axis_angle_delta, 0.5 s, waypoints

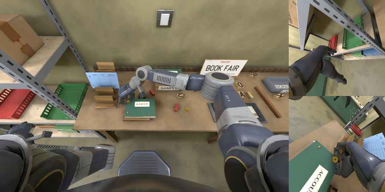R 450 109 54, -1 0 -100, -16 99 0, 9, tips 8 28 108, 28 59 109, 7 44 68, -9 40 61, -21 40 55. L 227 544 85, -7 34 -94, -85 -51 -13, 96, tips 15 12 123, 21 -106 124, 4 -106 125, -13 -107 122, -28 -104 102. Base. Head 0 56. Camera 104 1 628, 56 0 -83, 0 -100 0

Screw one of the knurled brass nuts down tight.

right position: 0.0 0.0 -0.1; rotation: 0.40 -0.09 -0.91 0.8; gripper: 0.0; thumb: 0.8 0.9 -0.2; index: -0.5 -1.1 -0.3; middle: 0.0 0.0 0.1; ring: 0.0 0.0 0.1; little: 0.0 0.0 0.1
left position: 0.0 -0.1 0.0
base: 0.0 0.0 0.0
head: -0.1 -0.3
